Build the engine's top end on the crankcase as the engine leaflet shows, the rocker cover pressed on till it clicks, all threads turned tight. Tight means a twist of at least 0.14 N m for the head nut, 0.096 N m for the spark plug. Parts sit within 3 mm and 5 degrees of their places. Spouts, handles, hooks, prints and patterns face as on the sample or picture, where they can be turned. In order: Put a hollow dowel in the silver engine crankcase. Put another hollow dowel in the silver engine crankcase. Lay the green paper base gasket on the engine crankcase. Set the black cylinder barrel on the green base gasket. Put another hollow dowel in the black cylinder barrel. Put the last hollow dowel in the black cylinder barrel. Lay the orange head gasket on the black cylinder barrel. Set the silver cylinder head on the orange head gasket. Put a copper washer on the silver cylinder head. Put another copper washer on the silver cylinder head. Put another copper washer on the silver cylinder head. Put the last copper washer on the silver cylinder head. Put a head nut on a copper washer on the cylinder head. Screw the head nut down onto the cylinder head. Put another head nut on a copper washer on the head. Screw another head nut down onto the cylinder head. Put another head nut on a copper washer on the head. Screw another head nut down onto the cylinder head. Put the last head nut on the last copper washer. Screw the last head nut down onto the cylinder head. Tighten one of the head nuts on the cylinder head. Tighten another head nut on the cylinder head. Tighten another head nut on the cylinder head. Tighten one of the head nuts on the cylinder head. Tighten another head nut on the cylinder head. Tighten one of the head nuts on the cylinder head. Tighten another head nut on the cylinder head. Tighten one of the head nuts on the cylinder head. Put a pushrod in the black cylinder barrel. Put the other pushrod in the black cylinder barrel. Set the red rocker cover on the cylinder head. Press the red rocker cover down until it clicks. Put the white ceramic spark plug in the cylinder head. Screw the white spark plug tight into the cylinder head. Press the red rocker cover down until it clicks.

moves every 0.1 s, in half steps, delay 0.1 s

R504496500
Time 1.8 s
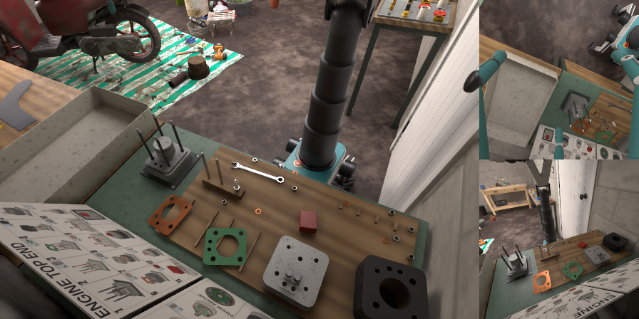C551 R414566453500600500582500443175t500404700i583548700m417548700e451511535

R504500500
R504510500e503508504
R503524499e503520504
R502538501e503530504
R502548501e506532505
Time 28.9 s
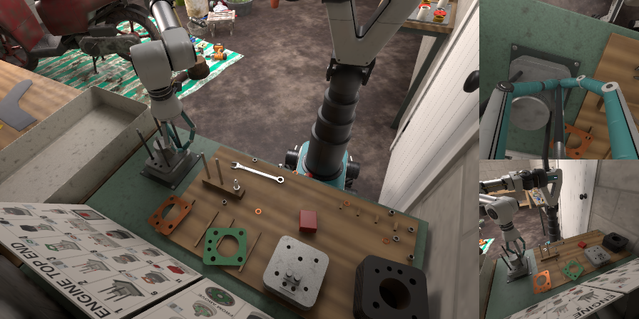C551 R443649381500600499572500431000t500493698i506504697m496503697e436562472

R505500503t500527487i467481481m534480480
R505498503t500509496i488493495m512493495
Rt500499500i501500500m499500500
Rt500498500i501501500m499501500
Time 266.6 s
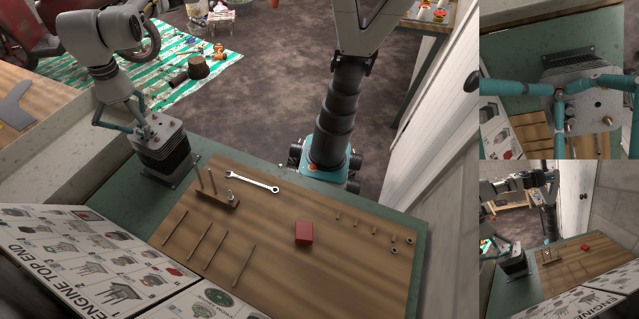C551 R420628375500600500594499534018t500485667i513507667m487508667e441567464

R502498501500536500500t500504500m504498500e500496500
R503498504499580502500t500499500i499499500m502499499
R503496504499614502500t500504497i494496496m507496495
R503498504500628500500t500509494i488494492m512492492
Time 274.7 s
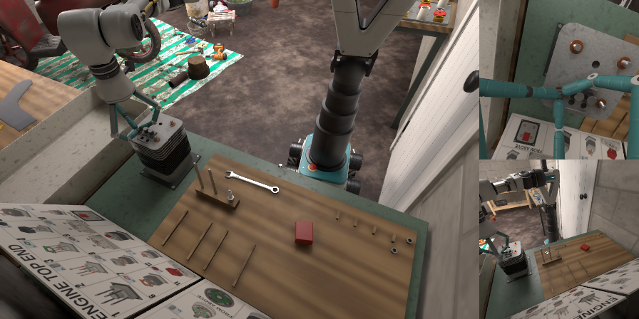C551 R420628375500600500575500434009t500492664i511505667m489506666e441567465

R500498500500388500500t500497501i501501500
R501498498500370500500
R503498499500368500500i501500499
R503498499500376500500t500500502i500501500m501499501
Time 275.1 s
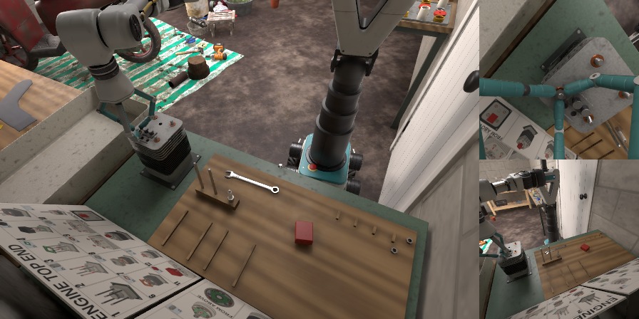C551 R420628375500600500599500487014t500488665i512507667m488507666e441567464

R504496500500408500500t500502502m503498501
R504496502499452502500t500503502i501501501
R504496502499516502500t500499500i499499500m501500500
R503498504500574500500t500503497i495496497m505498497
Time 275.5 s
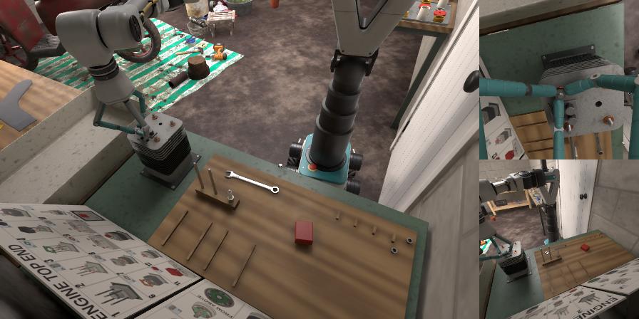C551 R420628375500600500594500533012t500490668i513508667m489506668e441567464

R503498504500612500500t500505495i492495495m507496495e500496504
R503496504500630500500t500505497i494496497m506496496
R503496504500632500500i493497497m507496496
R503494504500624500500i494497497m506497497
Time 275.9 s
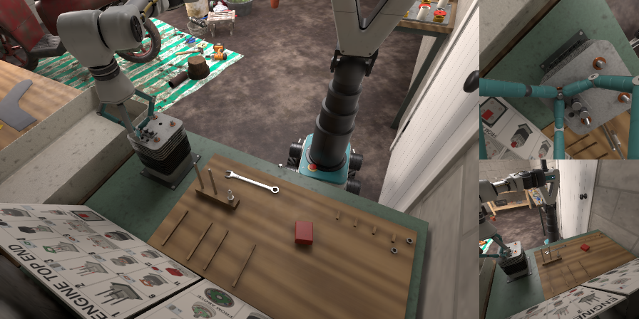C551 R420629375500600500597500475010t500491665i510506666m490506666e441567464

R503496504500592500500t500501499i498499499m502499499
R503496504500550500500t500499500i501500500m500501500
R502496501500484500500t500498500i502500500m499501500
R502496501500426500500t500498500i502501500m498501500
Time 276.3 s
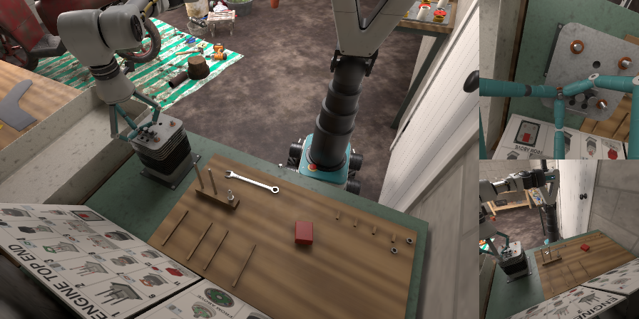C551 R420629375500600500575500434012t500490665i511506666m489507667e441567465

R503496499500386500500
R503498499500370500500
R503498499500368500500t500499500
R503498499500378500500
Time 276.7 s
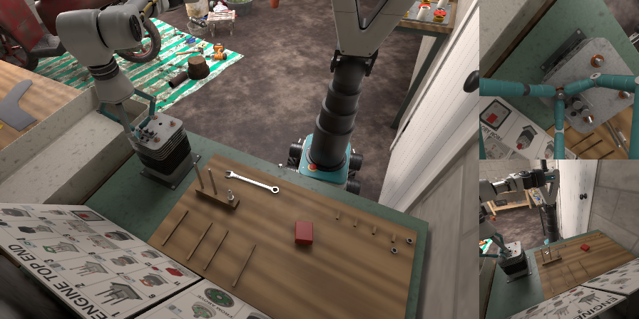C551 R420628375500600500599500487015t500488665i513507666m487508667e441567464

R503496499500412500500t500498501e501496503
hold
hold
Rt500499501i500500501
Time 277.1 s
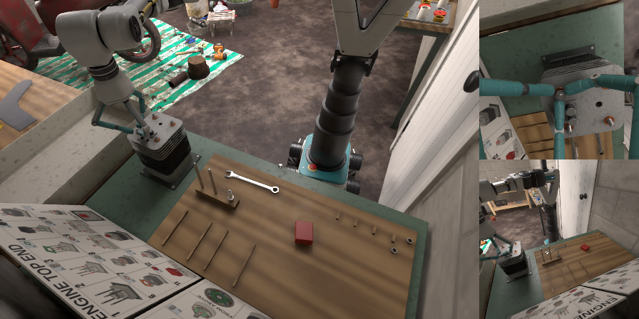C551 R420628375500600500594500533016t500486666i513507666m487508667e441567464

Rm500500501
Rt500499501
R504498502500498500500t500504500i496498500m504498500
R504498502500494500500i496498500m504497500
R504498502500516500500t500505500i496498500m504497500
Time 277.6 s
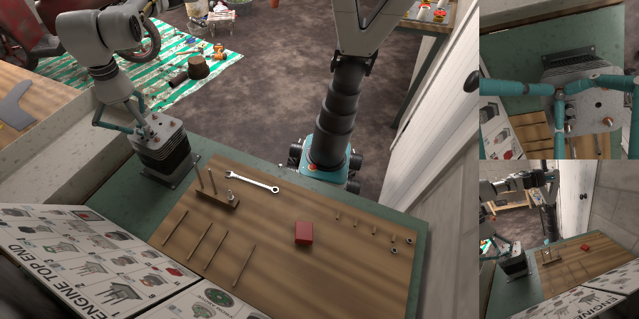C551 R420628375500600500594500534013t500487667i511506667m489507667e441566464

R504496502500558500500t500501499i498499499m502499499
R503496504500598500500t500505497i493496496m507496496
R503496504500624500500t500510494i488493492m512493492
R503496504500630500500t500512493i485492491m514491491
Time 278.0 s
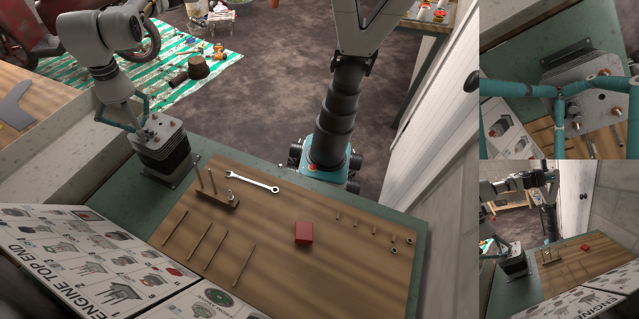C551 R420629375501600500600499502006t500491666i508504667m492505667e441567464

R503494504500630500500
R503494504500610500500t500505497i493496496m507495496
R504494502500574500500t500499500i499500500m501500500
R504494502500518500500t500499500i501500500m499500500
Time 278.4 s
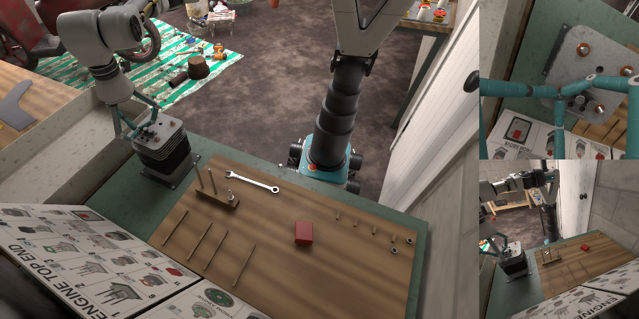C551 R420629375501600500579500439006t500492666i509505667m492506667e441567465

R502496501500454500500t500499500i501500499m499500499
R502498501499404502500t500498500i501500499m499500499e499496497
R503498499499376502500t500497500i501501499m499501499
R503496499499368502500t500497500i501501499m499501499
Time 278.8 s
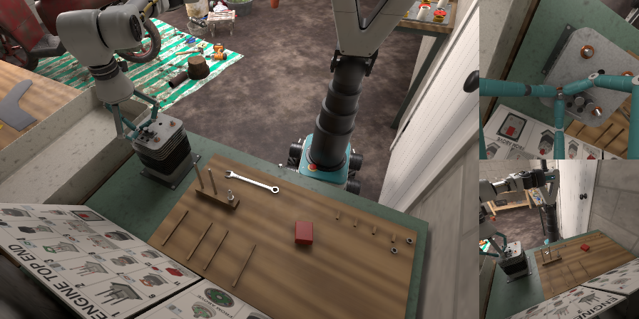C551 R420629375500600500592500460012t500489666i511506667m489507667e441567464

R503496499500370500500m499501499
R503496499500392500500t500503501i500500501m499500500
R503498499500426500500i500500501m499500501
R504498502500482500500t500504501
